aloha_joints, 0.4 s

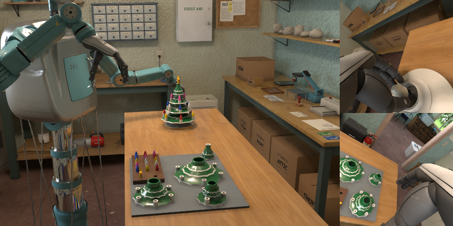R joints 48 67 -17 119 68 -96 33, 429 -371 413, 0 0 -100, 100 0 0, 96, tips 15 -12 123, 21 106 124, 4 106 125. L joints 20 28 28 68 -7 -68 37, 412 649 84, 0 -1 -100, -36 -93 1, 26, tips 15 -26 124, 24 -67 125, 6 -67 125. Torso joints 509. Base. Camera 921 -1424 619, -25 93 -28, 97 26 -2
[0.343, 0.491, 0.485, 1.179, -0.116, -1.180, 0.647, 0.28, 0.015, -0.026, 0.124, 0.024, -0.067, 0.125, 0.006, -0.067, 0.125, 0.841, 1.173, -0.289, 2.077, 1.179, -1.674, 0.576, 1.00, 0.015, -0.012, 0.123, 0.021, 0.106, 0.124, 0.004, 0.106, 0.125, 0.509, 0.000, 0.000, 0.000]

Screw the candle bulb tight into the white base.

[0.691, 0.449, 0.469, 0.762, -0.596, -1.400, 1.363, 0.18, 0.015, -0.031, 0.124, 0.024, -0.063, 0.125, 0.006, -0.062, 0.125, 0.839, 1.174, -0.288, 2.078, 1.180, -1.674, 0.577, 1.00, 0.015, -0.012, 0.123, 0.021, 0.106, 0.124, 0.004, 0.106, 0.125, 0.509, 0.000, 0.000, 0.000]
